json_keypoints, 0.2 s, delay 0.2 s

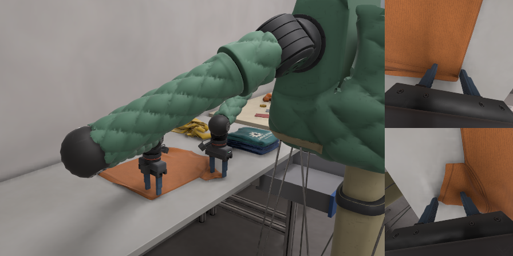R 468 -40 821, -1 -1 -100, 100 -7 -1, 54. L 562 252 825, 0 0 -100, -100 7 0, 54. Base. Camera -353 1113 1473, 61 -73 -31, -77 -64 0
{"right": {"points": [469.0, -39.4, 941.3, 431.3, -37.6, 821.5, 505.2, -42.6, 821.1]}, "left": {"points": [562.2, 251.6, 945.5, 525.3, 254.2, 825.5, 599.1, 249.0, 825.5]}, "base": [0.0, 0.0, 0.000]}

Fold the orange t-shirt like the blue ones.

{"right": {"points": [468.0, -38.6, 934.1, 437.7, -37.4, 814.2, 497.6, -41.5, 814.1]}, "left": {"points": [562.1, 251.5, 940.3, 531.8, 253.4, 820.4, 591.7, 249.3, 820.2]}}
